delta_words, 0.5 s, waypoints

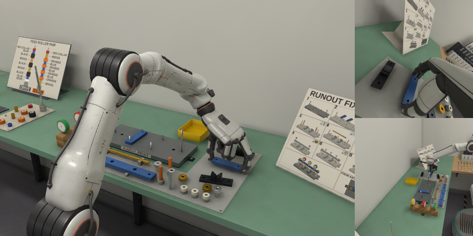R 177 641 1023, 0 100 0, 85 0 -53, 104, tips 21 5 177, 34 130 178, 9 130 178, -14 57 87, -30 57 78. Base. Camera 651, 0 42 91, 100 0 0

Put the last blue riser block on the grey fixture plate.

R left 38 up 88 away 19 ccw 14 close 15t502540497i498476500m500484499r499502494l500502496 B500500500
